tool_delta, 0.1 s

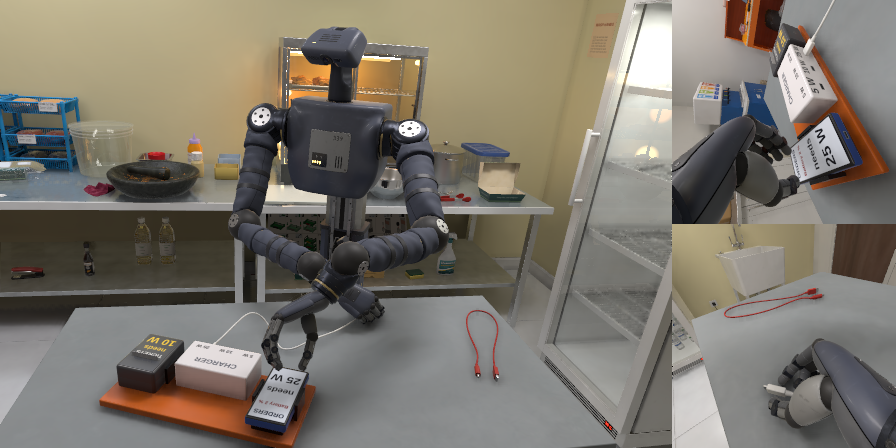R 146 652 1088, 47 74 48, 72 0 -69, 10, tips 16 28 124, 16 63 126, 6 43 74, -10 40 66, -21 39 59. L -49 554 722, 2 82 -57, 100 0 3, 28, tips 15 -25 124, 21 -68 126, 4 -68 125, -12 -69 122, -28 -71 109. Base. Camera 666, 2 35 93, 100 -6 0

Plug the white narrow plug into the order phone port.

R499500501500500500493t499504500i500493500m500500500r500500500l500500500 L500500501500500500501t500499501i500500500m500500500r500500500l500500500 B500500500
